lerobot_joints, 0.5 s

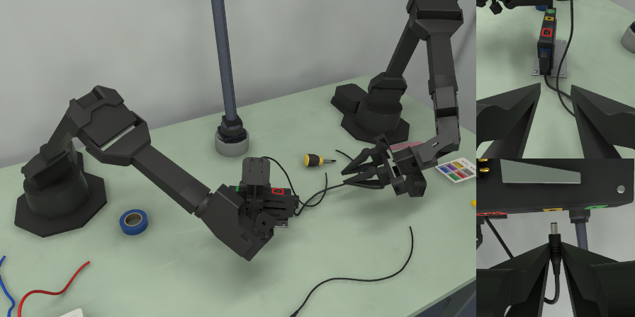R joints 40 44 72 66 106 -122, 280 -52 127, -88 41 -23, -42 -91 0, 9. L joints 25 16 108 63 73 62, 339 145 123, -36 -77 -52, -91 41 2, 26. Camera 778 -288 646, -71 28 -64, 36 93 1
{"right_j1.pos": 39.9, "right_j2.pos": 43.7, "right_j3.pos": 71.8, "right_j4.pos": 66.1, "right_j5.pos": 105.7, "right_j6.pos": -121.8, "right_grip.pos": 14, "left_j1.pos": 25.5, "left_j2.pos": 16.5, "left_j3.pos": 107.7, "left_j4.pos": 63.3, "left_j5.pos": 72.5, "left_j6.pos": 61.7, "left_grip.pos": 39}

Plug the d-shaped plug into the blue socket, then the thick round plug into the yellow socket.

{"right_j1.pos": 39.9, "right_j2.pos": 44.5, "right_j3.pos": 71.5, "right_j4.pos": 65.6, "right_j5.pos": 105.7, "right_j6.pos": -122.5, "right_grip.pos": 0, "left_j1.pos": 25.5, "left_j2.pos": 16.5, "left_j3.pos": 107.7, "left_j4.pos": 63.3, "left_j5.pos": 72.5, "left_j6.pos": 61.7, "left_grip.pos": 39}
